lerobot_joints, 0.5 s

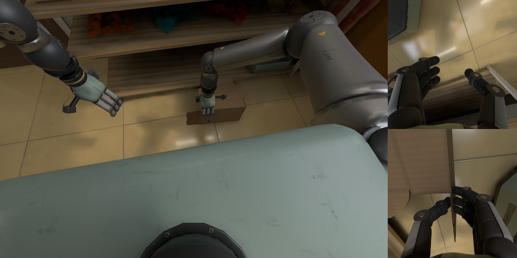R joints 83 25 -119 90 -61 0 -24, 467 -142 162, -13 1 -99, -99 1 13, 0, tips 0 -8 143, 23 8 146, 0 8 145, -23 8 146. L joints 118 53 -119 124 -76 11 39, 434 268 399, -1 0 -100, 49 87 -1, 50, tips 0 35 145, 23 -34 147, 0 -33 147, -23 -33 146. Torso joints 165. Base. Head -10 69. Camera 108 -9 865, 35 -6 -93, -17 -98 0
{"right_j1.pos": 82.6, "right_j2.pos": 24.5, "right_j3.pos": -118.8, "right_j4.pos": 89.9, "right_j5.pos": -60.7, "right_j6.pos": 0.1, "right_j7.pos": -24.0, "right_grip.pos": 0, "right_thumb_x.pos": 0.0, "right_thumb_y.pos": -7.7, "right_thumb_z.pos": 143.4, "right_index_x.pos": 23.0, "right_index_y.pos": 8.4, "right_index_z.pos": 146.1, "right_middle_x.pos": 0.0, "right_middle_y.pos": 8.3, "right_middle_z.pos": 145.4, "right_ring_x.pos": -23.0, "right_ring_y.pos": 7.7, "right_ring_z.pos": 145.6, "left_j1.pos": 118.1, "left_j2.pos": 53.3, "left_j3.pos": -119.4, "left_j4.pos": 124.0, "left_j5.pos": -75.7, "left_j6.pos": 10.5, "left_j7.pos": 38.6, "left_grip.pos": 40, "left_thumb_x.pos": 0.0, "left_thumb_y.pos": 34.5, "left_thumb_z.pos": 144.8, "left_index_x.pos": 23.0, "left_index_y.pos": -33.5, "left_index_z.pos": 146.6, "left_middle_x.pos": 0.0, "left_middle_y.pos": -33.4, "left_middle_z.pos": 147.0, "left_ring_x.pos": -23.0, "left_ring_y.pos": -32.7, "left_ring_z.pos": 146.1, "t1.pos": 164.6, "forward.pos": 0.0, "left.pos": 0.0, "turn_left.pos": 0.0, "pan.pos": -10.0, "tilt.pos": 68.7}

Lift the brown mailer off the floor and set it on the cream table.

{"right_j1.pos": 82.7, "right_j2.pos": 25.2, "right_j3.pos": -118.7, "right_j4.pos": 92.4, "right_j5.pos": -61.1, "right_j6.pos": -1.0, "right_j7.pos": -22.9, "right_grip.pos": 0, "right_thumb_x.pos": 0.0, "right_thumb_y.pos": 6.9, "right_thumb_z.pos": 136.3, "right_index_x.pos": 23.0, "right_index_y.pos": -2.7, "right_index_z.pos": 140.6, "right_middle_x.pos": 0.0, "right_middle_y.pos": 0.4, "right_middle_z.pos": 142.0, "right_ring_x.pos": -23.0, "right_ring_y.pos": -2.4, "right_ring_z.pos": 141.1, "left_j1.pos": 118.1, "left_j2.pos": 53.3, "left_j3.pos": -119.4, "left_j4.pos": 124.0, "left_j5.pos": -75.7, "left_j6.pos": 10.5, "left_j7.pos": 38.6, "left_grip.pos": 40, "left_thumb_x.pos": 0.0, "left_thumb_y.pos": 34.9, "left_thumb_z.pos": 144.9, "left_index_x.pos": 23.0, "left_index_y.pos": -34.0, "left_index_z.pos": 146.8, "left_middle_x.pos": 0.0, "left_middle_y.pos": -33.1, "left_middle_z.pos": 146.9, "left_ring_x.pos": -23.0, "left_ring_y.pos": -32.8, "left_ring_z.pos": 146.1, "t1.pos": 164.6, "forward.pos": 0.2, "left.pos": 0.0, "turn_left.pos": 0.0, "pan.pos": -10.0, "tilt.pos": 68.7}
